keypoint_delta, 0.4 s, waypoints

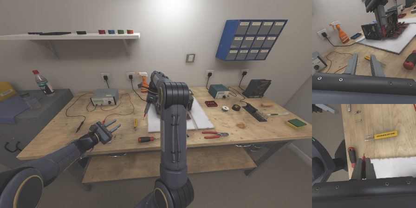R -64 458 539, -33 88 -35, -6 35 94, 7. L -234 475 444, 52 17 84, 73 43 -53, 30. Camera 615, 0 60 80, 100 0 0

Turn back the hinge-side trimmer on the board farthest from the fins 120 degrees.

R576486516559535569553518557 L500500500500500500500500500
